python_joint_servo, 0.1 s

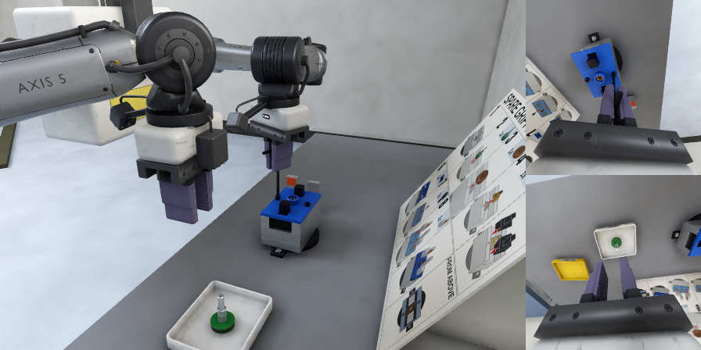R joints 92 67 -82 111 95 -100 44, 462 -367 184, 0 0 -100, -1 100 0, 22. L joints 87 0 -81 85 86 -99 147, 476 -114 148, 0 0 -100, -89 46 0, 5. Torso joints 283. Base. Camera 701 -684 390, -38 83 -40, 91 41 -2
right.servo_j([1.613, 1.177, -1.431, 1.945, 1.651, -1.737, 0.764])
right.gripper.move(0.022)
left.servo_j([1.518, 0.000, -1.421, 1.487, 1.502, -1.720, 2.568])
left.gripper.move(0.005)
torso.move(0.283)
base.move(0.000, 0.000, 0.000)

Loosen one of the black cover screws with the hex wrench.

right.servo_j([1.614, 1.177, -1.430, 1.945, 1.651, -1.737, 0.764])
left.servo_j([1.525, -0.001, -1.416, 1.483, 1.507, -1.723, 2.165])
left.gripper.move(0.000)
